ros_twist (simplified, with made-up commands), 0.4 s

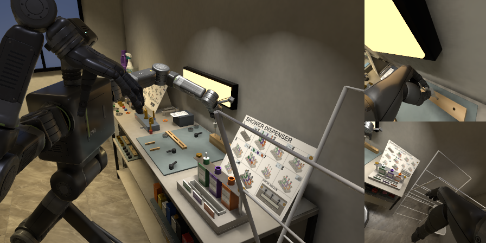R 322 -342 548, 0 0 -100, 89 45 0, 96, tips 15 -12 123, 21 106 124, 4 106 125, -13 107 122, -28 104 102. L 487 560 159, 17 10 -98, 0 -100 -10, 0, tips 15 -36 124, 16 -54 126, 6 -43 72, -10 -40 64, -21 -39 58. Base. Camera 596 -845 736, -21 90 -37, 98 22 -2

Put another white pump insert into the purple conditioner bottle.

right_twist: {linear: {x: 0.000, y: 0.000, z: 0.000}, angular: {x: 0.00, y: 0.00, z: 0.00}}
right_gripper: {position: 0.096}
right_thumb: {thumb_x: 0.000, thumb_y: 0.000, thumb_z: 0.000}
right_index: {index_x: 0.000, index_y: 0.000, index_z: 0.000}
right_middle: {middle_x: 0.000, middle_y: 0.000, middle_z: 0.000}
right_ring: {ring_x: 0.000, ring_y: 0.000, ring_z: 0.000}
right_little: {little_x: 0.000, little_y: 0.000, little_z: 0.000}
left_twist: {linear: {x: 0.000, y: 0.000, z: 0.093}, angular: {x: 0.00, y: 0.00, z: 0.00}}
left_gripper: {position: 0.000}
left_thumb: {thumb_x: 0.002, thumb_y: -0.001, thumb_z: 0.001}
left_index: {index_x: 0.000, index_y: 0.003, index_z: -0.002}
left_middle: {middle_x: 0.000, middle_y: 0.000, middle_z: -0.007}
left_ring: {ring_x: 0.000, ring_y: 0.000, ring_z: -0.007}
left_little: {little_x: -0.001, little_y: -0.002, little_z: -0.006}
cmd_vel: {linear: {x: 0.000, y: 0.000}, angular: {z: 0.000}}
